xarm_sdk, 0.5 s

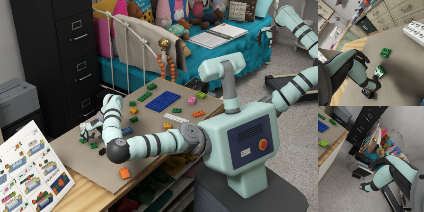R 392 -429 299, 0 0 -100, 100 0 0, 50, tips 13 8 104, 20 70 105, 5 71 105. L 446 503 47, 0 0 -100, -27 -96 0, 28, tips 13 -11 90, 13 -67 91, 5 -37 62. Base. Camera -896 1015 1092, 72 -46 -53, -54 -84 -1
right.set_servo_cartesian([391.8, -428.9, 298.7, -179.9, -0.1, 90.0])
right.set_gripper_position(527)
right.move_thumb(12.7, 8.0, 104.3)
right.move_index(19.8, 70.5, 105.5)
right.move_middle(5.2, 70.8, 105.1)
left.set_servo_cartesian([445.6, 502.8, 46.8, 179.9, 0.1, -15.4])
left.set_gripper_position(293)
left.move_thumb(13.2, -11.3, 90.4)
left.move_index(13.1, -66.8, 91.2)
left.move_middle(5.3, -36.7, 62.1)
base.move(0.0, 0.0, 0.0)

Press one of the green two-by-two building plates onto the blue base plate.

right.set_servo_cartesian([391.6, -428.8, 298.9, -180.0, -0.1, 90.0])
right.set_gripper_position(524)
right.move_thumb(12.8, 8.5, 104.6)
right.move_middle(5.2, 71.5, 105.2)
left.set_servo_cartesian([444.0, 505.0, 12.0, 179.9, 0.1, -15.4])
left.set_gripper_position(294)
left.move_thumb(13.1, -11.1, 90.3)
left.move_index(12.8, -66.9, 91.2)
left.move_middle(5.3, -36.6, 61.5)
base.move(0.1, 0.0, 0.0)
